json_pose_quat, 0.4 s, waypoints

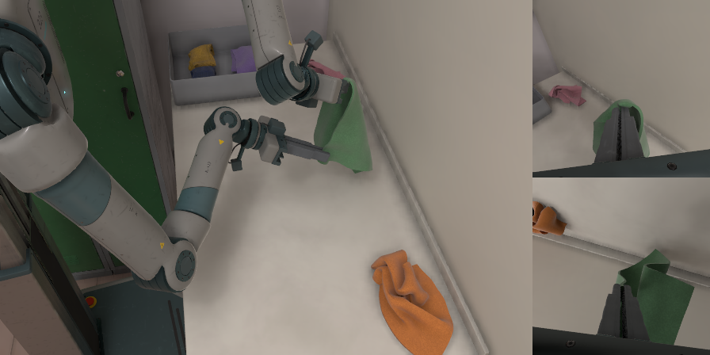R 642 -54 163, 88 -20 -43, 15 98 -15, 4. L 682 -28 336, 71 45 -55, 60 -79 12, 3. Base. Camera 258 -855 1029, 20 65 -73, 95 -30 -1
{"right": {"position": [0.642, -0.054, 0.163], "rotation": [0.523, 0.023, 0.846, -0.103], "gripper": 0.004}, "left": {"position": [0.682, -0.028, 0.336], "rotation": [0.100, -0.823, -0.308, -0.466], "gripper": 0.003}, "base": [0.000, 0.000, 0.000]}

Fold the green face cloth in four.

{"right": {"position": [0.639, -0.074, 0.164], "rotation": [0.524, -0.099, 0.839, -0.103], "gripper": 0.007}, "left": {"position": [0.676, -0.023, 0.337], "rotation": [0.128, -0.868, -0.156, -0.453], "gripper": 0.000}}
